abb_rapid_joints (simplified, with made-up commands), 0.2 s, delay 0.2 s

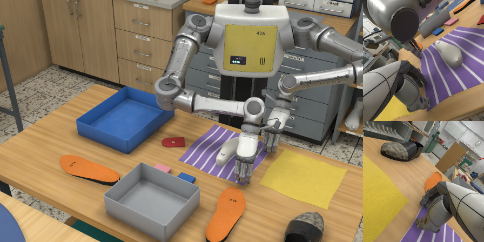R joints 69 28 -71 98 35 -93 94, 697 -6 20, 1 0 -100, 97 -24 1, 35, tips 15 26 134, 25 76 135, 7 77 135, -11 77 132. L joints 81 55 -82 126 -133 68 -100, 515 83 20, 4 -1 -100, -94 33 -4, 36, tips 14 -25 134, 25 -76 135, 6 -77 135, -11 -78 131. Torso joints 664. Base. Camera 1933 -122 1051, -83 -8 -55, -9 100 0
T_ROB_R: MoveAbsJ [68.9,27.5,-70.9,97.8,35.3,-93.1,94.3], v10, fine, tool0;
T_ROB_R: g_MoveTo 35.0;
T_ROB_R: Set_thumb [14.5,25.6,133.6];
T_ROB_R: Set_index [24.6,76.4,135.2];
T_ROB_R: Set_middle [6.5,77.1,135.1];
T_ROB_R: Set_ring [-11.2,76.9,131.8];
T_ROB_L: MoveAbsJ [81.2,55.4,-82.4,126.2,-133.3,67.6,-100.1], v10, fine, tool0;
T_ROB_L: g_MoveTo 35.9;
T_ROB_L: Set_thumb [14.3,-24.6,133.8];
T_ROB_L: Set_index [24.8,-76.4,135.3];
T_ROB_L: Set_middle [6.3,-77.0,135.1];
T_ROB_L: Set_ring [-11.2,-77.5,131.3];
Set_torso [663.8];
Set_base [0.0,0.0,0.0];

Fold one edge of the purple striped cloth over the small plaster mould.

T_ROB_R: MoveAbsJ [68.7,27.4,-71.0,97.5,35.1,-92.8,94.3], v10, fine, tool0;
T_ROB_R: g_MoveTo 35.4;
T_ROB_R: Set_thumb [14.7,25.1,133.6];
T_ROB_R: Set_index [24.6,76.9,135.1];
T_ROB_R: Set_middle [6.6,77.2,135.1];
T_ROB_R: Set_ring [-11.2,76.8,131.8];
T_ROB_L: MoveAbsJ [80.9,55.4,-82.5,126.2,-133.7,67.6,-100.0], v10, fine, tool0;
T_ROB_L: g_MoveTo 36.1;
T_ROB_L: Set_thumb [14.1,-24.4,133.8];
T_ROB_L: Set_index [24.7,-76.4,135.0];
T_ROB_L: Set_middle [6.3,-76.6,135.2];
T_ROB_L: Set_ring [-11.2,-77.5,131.4];
